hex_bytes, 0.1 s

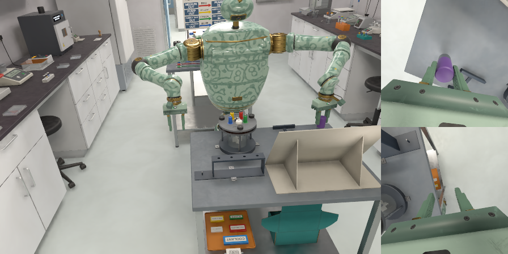R -110 675 1202, 1 98 -20, -100 0 -4, 50. L 608 722 1267, 1 100 0, -96 1 -28, 37. Base. Camera 821, -3 49 87, 100 7 0

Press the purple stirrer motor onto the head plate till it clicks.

8008008008008008008B37F08D97257FC80390EC06800800800
